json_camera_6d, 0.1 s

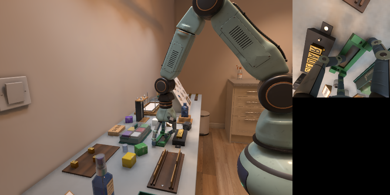R 98 190 788, 5 98 20, -92 -3 39, 95, tips 0 6 138, 70 40 146, -71 39 146. Base. Camera 369, -4 -98 -20
{"arm": {"position": [0.098, 0.190, 0.788], "rotation": [-0.384, 0.203, -0.901, -0.922, -0.027, 0.387], "gripper": 0.095, "thumb": [0.000, 0.006, 0.138], "index": [0.070, 0.040, 0.146], "middle": [-0.071, 0.039, 0.146]}, "base": [0.000, 0.000, 0.000]}

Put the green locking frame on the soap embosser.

{"arm": {"position": [0.097, 0.179, 0.786], "rotation": [-0.384, 0.203, -0.901, -0.922, -0.027, 0.386], "gripper": 0.080, "thumb": [0.000, 0.005, 0.137], "index": [0.048, 0.037, 0.151], "middle": [-0.049, 0.036, 0.151]}, "base": [0.000, 0.000, 0.000]}
